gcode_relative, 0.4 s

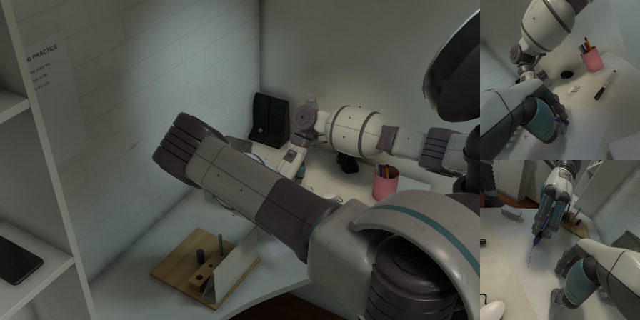R 740 -288 20, 0 0 -100, -11 99 0, 34, tips 21 30 153, 34 85 155, 9 85 154. L 617 -218 53, 16 -24 -96, -51 81 -28, 5, tips 21 -43 152, 34 -66 153, 7 -73 154. Base. Camera -236 706 1177, 63 -51 -59, -65 -76 -3

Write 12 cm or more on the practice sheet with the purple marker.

T1 G91 G1 X0.0 Y0.0 Z0.0 A0.0 B0.0 C0.0 S33.5
T1 M100 (thumb) 0.7 0.3 1.0
T2 G91 G1 X-15.7 Y32.3 Z0.0 A0.0 B0.0 C0.0 S0.0
